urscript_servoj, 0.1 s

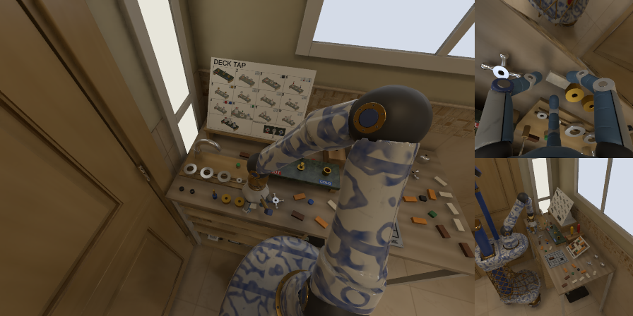R joints 2 34 41 131 -47 30 -21, 339 190 38, -1 0 -100, -13 99 0, 46, tips 0 -30 147, 27 16 146, -27 16 146. Torso joints 585. Base. Camera 12 169 751, 58 15 -80, 25 -97 0
servoj([0.0335, 0.6015, 0.7150, 2.2931, -0.8217, 0.5248, -0.3661])
rq_move(172)
set_thumb([0.000, -0.030, 0.147])
set_index([0.027, 0.016, 0.146])
set_middle([-0.027, 0.016, 0.146])
set_torso([0.585])
set_base([0.000, 0.000, 0.0000])

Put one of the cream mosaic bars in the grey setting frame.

servoj([0.0012, 0.6243, 0.6768, 2.2894, -0.8580, 0.5027, -0.3378])
rq_move(185)
set_thumb([0.000, -0.026, 0.147])
set_index([0.023, 0.014, 0.146])
set_middle([-0.023, 0.014, 0.146])
set_base([0.000, 0.000, 0.0005])
